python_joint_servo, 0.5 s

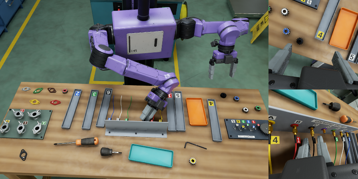R joints 111 2 65 91 -62 -133 124, 545 -57 38, 55 -62 -55, -11 -71 70, 20. L joints 105 86 107 128 -42 -122 85, 419 331 154, 37 0 -93, 0 -100 0, 94. Torso joints 565. Base. Camera 1093 -172 950, -62 7 -78, 12 99 0
right.servo_j([1.931, 0.042, 1.142, 1.586, -1.077, -2.325, 2.157])
right.gripper.move(0.020)
left.servo_j([1.833, 1.494, 1.867, 2.234, -0.738, -2.124, 1.478])
left.gripper.move(0.094)
torso.move(0.565)
base.move(0.000, 0.000, 0.000)

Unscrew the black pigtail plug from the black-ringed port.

right.servo_j([1.940, 0.039, 1.141, 1.599, -1.062, -2.331, 2.172])
right.gripper.move(0.000)
left.servo_j([1.834, 1.495, 1.867, 2.234, -0.738, -2.125, 1.477])
